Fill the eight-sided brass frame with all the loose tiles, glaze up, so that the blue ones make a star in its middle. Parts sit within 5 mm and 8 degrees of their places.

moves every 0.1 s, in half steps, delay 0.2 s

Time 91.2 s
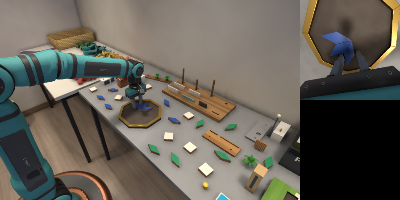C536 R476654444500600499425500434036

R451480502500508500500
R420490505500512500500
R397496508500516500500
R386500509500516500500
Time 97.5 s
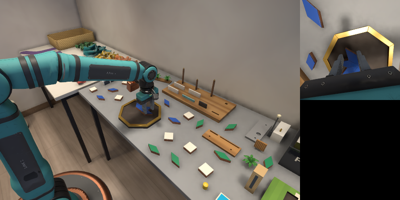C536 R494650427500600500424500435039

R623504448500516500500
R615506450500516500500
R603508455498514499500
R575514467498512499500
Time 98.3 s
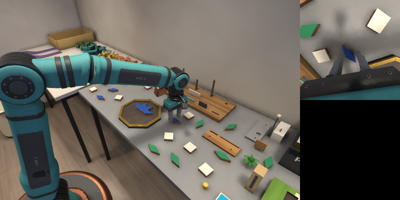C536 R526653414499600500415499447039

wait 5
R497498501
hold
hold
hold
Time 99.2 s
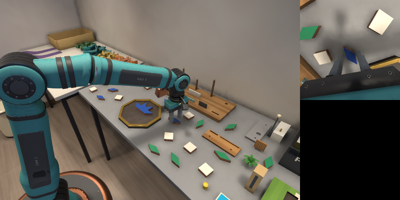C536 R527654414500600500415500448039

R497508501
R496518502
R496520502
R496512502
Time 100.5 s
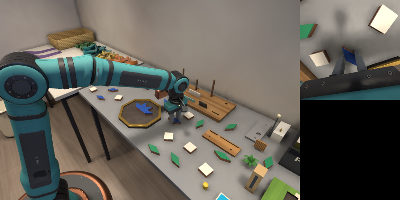C536 R526657414500600500415500448028

R453446509500526500500
R420442515500534500500
R392454521500538500500
R381470521500540500500
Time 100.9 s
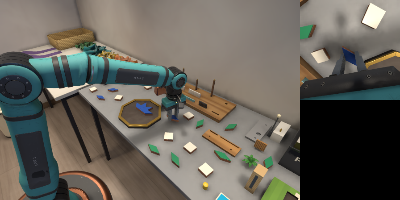C536 R522651415500600500410500456028

R376486523500540500500
R377494524500540500500
R383500523502540500500
R395502519502540500500
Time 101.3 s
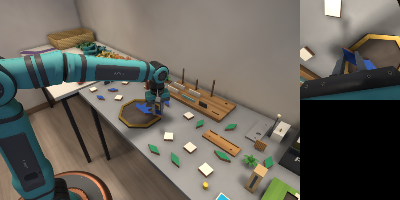C536 R502647419500600499402500479028

R420510512502534502500
R447512509500526502500
R474512504
R490506500500506500500
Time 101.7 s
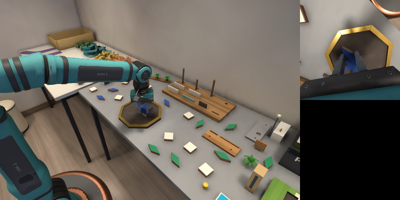C536 R485648423500600500400500501028

hold
hold
hold
R500508500
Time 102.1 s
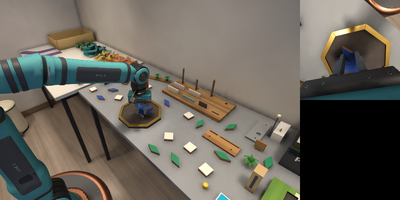C536 R483649423500600500400500506028

R500520502
R500526504
R500522504
hold
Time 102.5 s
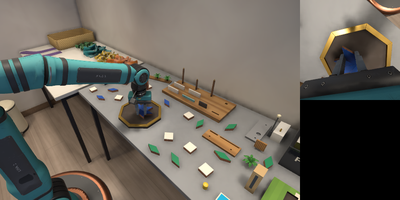C536 R483651423500600500400500505028

hold
hold
hold
R500498498500500500510
R500498498500500500508
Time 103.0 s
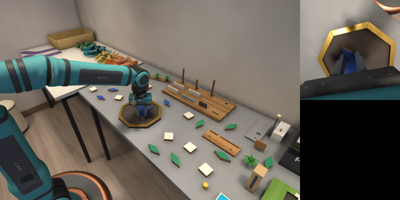C536 R483654424500600500400500505028

hold
hold
R498492500
R498480500
R504472504
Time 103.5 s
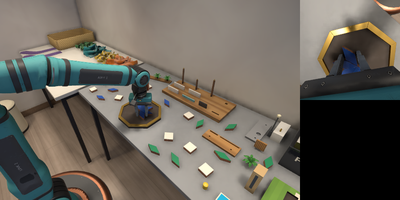C536 R483654424500600500400500505038

R517472513
R540478532500502500503
R565488552
R584492567
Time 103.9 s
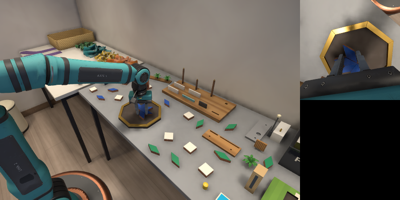C536 R484650425500600500400500505036

R593494574
R593496574
R593498574
R589504570
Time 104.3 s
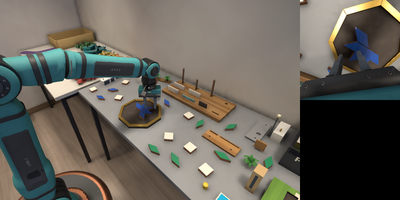C536 R497649435499600499400499506039

R585512566
R566520552
R544526533
R521522515
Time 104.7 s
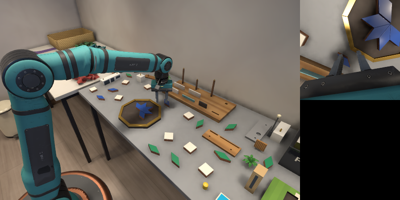C536 R513649448499600499400499506039

hold
hold
hold
hold
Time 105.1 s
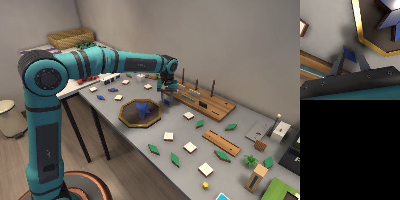C536 R519654452500600499400500506039

hold
R500498498
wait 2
R500508496
R498516496
R498518496
hold
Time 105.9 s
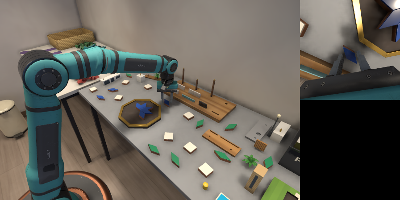C536 R519655452500600500400500506039

hold
R500498498
R500498498500498500486
hold
hold
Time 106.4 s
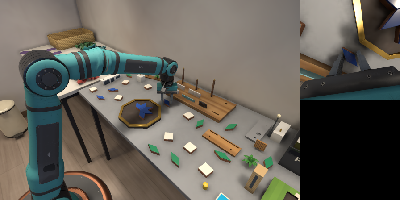C536 R519657452500600500400500506039

hold
hold
hold
hold
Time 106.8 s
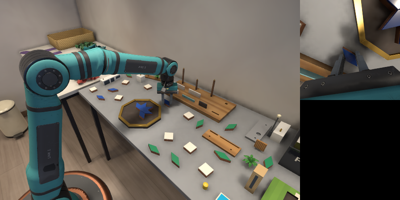C536 R519657452500600499400500505028

hold
R496488496502504500496
R492472492502512500500
R473454482500522500500
R447444466500532500500
R422448451500538500500
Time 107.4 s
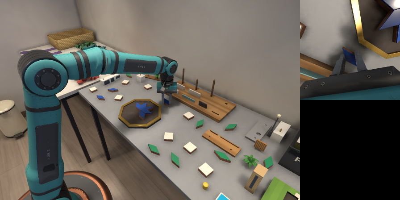C536 R518655452500600500400500509028

R407460441500542500500
R401476437500544500500
R397488435500544500500
R396494434500544500500
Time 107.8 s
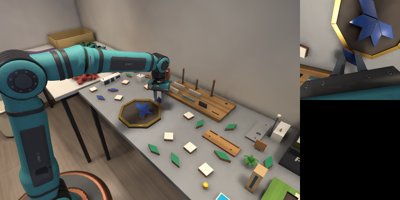C536 R505647444500600500405500532028

R395496434500542500500
R401498438500542500500
R406500441500542500500
R423504451498540501500
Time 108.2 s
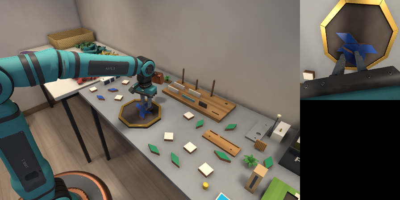C536 R488646433500600500417500555028

R447510466498532501500
R471512481499522501500
R487508490
hold
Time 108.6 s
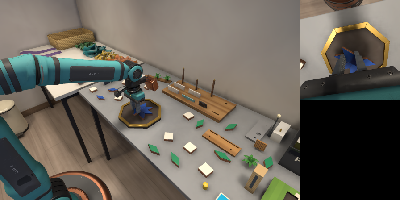C536 R475648425500600500431500573028

hold
hold
R499512499
R499524499
R500530500
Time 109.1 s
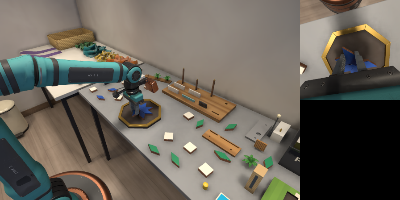C536 R474649424500600499433500575028

R503522500
R503512500
hold
hold
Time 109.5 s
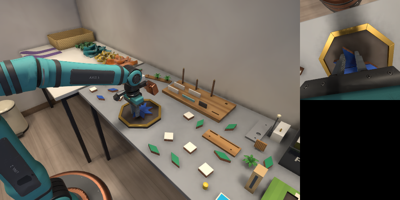C536 R475653424500600499433500575028

hold
R499498499501500499510
R499498499501500499508
hold
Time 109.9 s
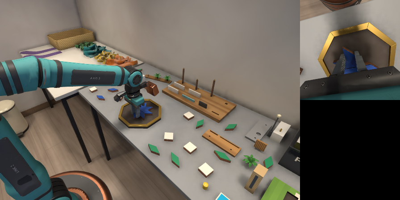C536 R475654424500600499433500575028

hold
R500496497
R500486497
R497476500500502500503
R485472508500506500500
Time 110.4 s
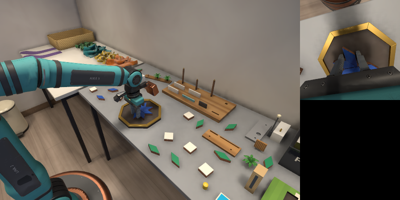C536 R475654424500600500433500575036

R469476523500514500500
R444486544500524500500
R422492563500532500500
R407498572502536501500
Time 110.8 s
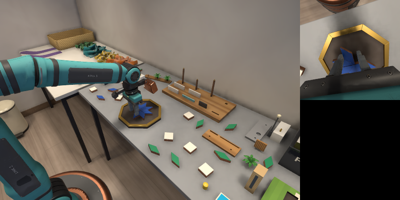C536 R472650427500600500437500578039

R402500575502538501500
R400500575502538501500
R399500578500538500500
R400500577499538502500
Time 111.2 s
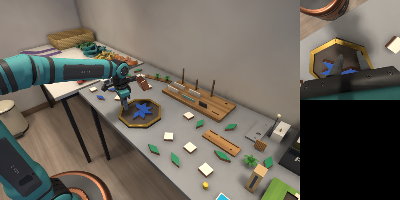C536 R457650439500600500455500589039

R401500577501538503500
R401500577501538503500
R401500577502538501500
R400502577502540500500
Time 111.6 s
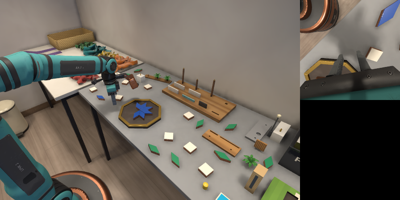C536 R440650452500600499476501597039

R402502576502540500500
R407504572500538502500
R416506564500536502500
R437514546500532502500
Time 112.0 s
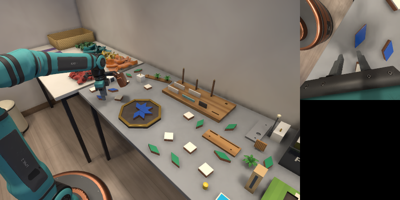C536 R423651466501600500500500600039

R460518529502524502500
R482514515502514502500
hold
R498498498500502500500
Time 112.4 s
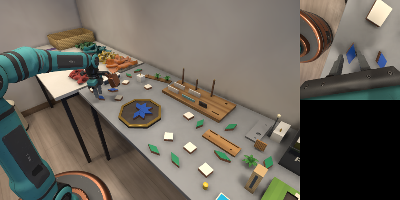C536 R413653474500600500518500598039

hold
hold
R501500496
R505504495
R505512495
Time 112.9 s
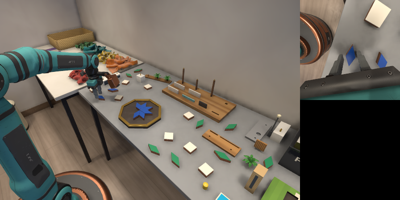C536 R412654474500600500519500598039

R503516495
R499514496
hold
hold
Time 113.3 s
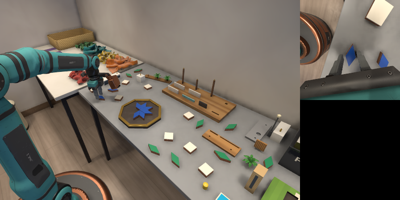C536 R413656474500600500519500598039

hold
R500498498500498500486
hold
hold
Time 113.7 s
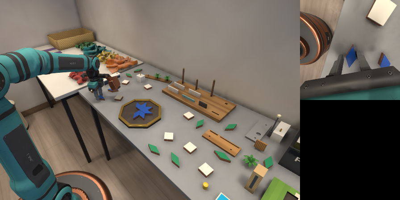C536 R413657474500600500519500598039

hold
R502488498
R509472492500500500496
R529456480500498500500
R556448461500496500500
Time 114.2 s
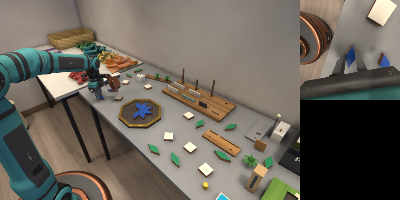C536 R414656474500600500518500598028

R581450446502494500500
R598462436502494500500
R604476432500494498500
R607486432500494498500
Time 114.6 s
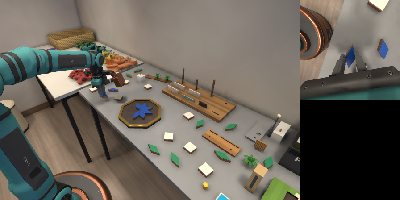C536 R423648467499600500516500599028

R607492431500494498500
R607496430500494498500
R606498429500494498500
R606498430498494498500
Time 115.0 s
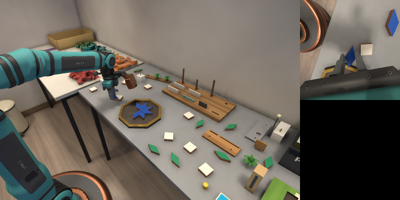C536 R442646456499600501512500599028

R603498432498494498500
R596500436498494498500
R579506448500494498500
R555512463500494498500
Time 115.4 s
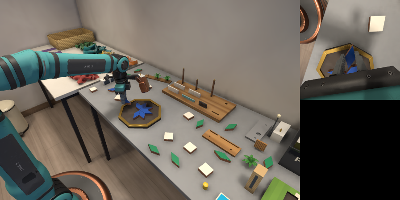C536 R460646445499600500509500600028

R532514479
R513510489
hold
hold
